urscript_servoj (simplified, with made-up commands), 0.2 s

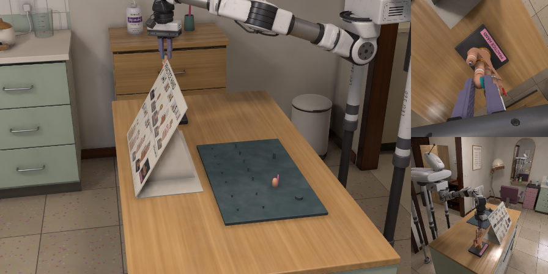R joints 0 111 99 54 -113 -96 -109, 814 -302 243, -2 0 -100, 83 -56 -2, 16. Torso joints 668. Base. Camera 1308 1527 825, -30 -85 -43, -94 33 0
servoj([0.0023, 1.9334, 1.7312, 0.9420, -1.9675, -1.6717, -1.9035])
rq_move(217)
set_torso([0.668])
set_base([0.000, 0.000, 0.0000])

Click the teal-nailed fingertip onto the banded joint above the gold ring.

servoj([0.0004, 1.9231, 1.7418, 0.9505, -1.9686, -1.6576, -1.9056])
rq_move(254)
set_base([0.000, 0.000, -0.0001])
